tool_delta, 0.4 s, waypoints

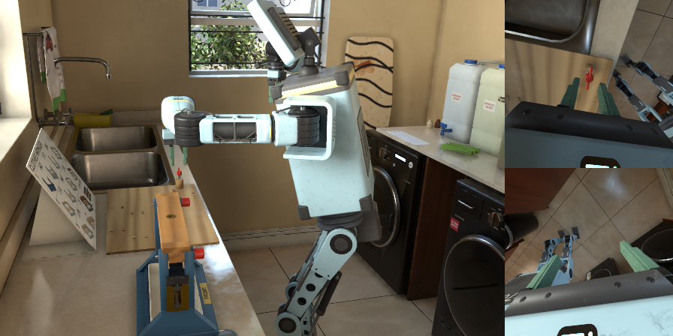R 105 372 2094, 0 100 0, 25 0 97, 110. L -258 554 1730, 0 100 -1, 97 0 23, 35. Base. Camera 666, 1 31 95, 100 -3 0

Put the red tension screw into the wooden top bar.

R500500500500500500500 L501500540499500495500 B500500500
